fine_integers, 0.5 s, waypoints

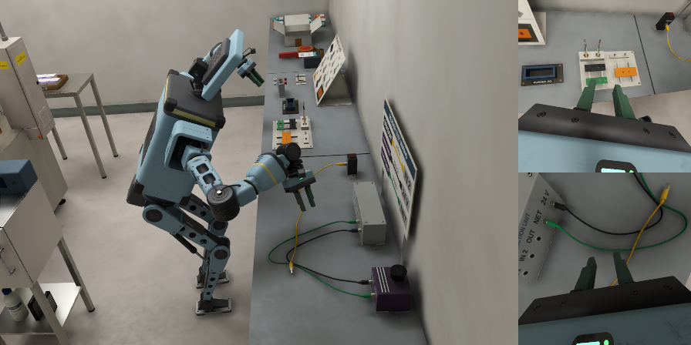R 466 -504 101, 21 -47 -86, -92 -40 -1, 32. L 408 306 254, 60 -31 -74, -46 -89 0, 32. Base. Camera 217 -1784 1163, 5 82 -57, 99 -12 -9
46630,-50377,10110,23242,-15229,6545,3170,40786,30574,25396,26963,-6574,10522,3175,0,0,0

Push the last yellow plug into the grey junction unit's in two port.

38454,-64015,9492,16684,-20812,4905,3170,40775,30569,25397,26972,-6576,10521,3175,0,-14,0
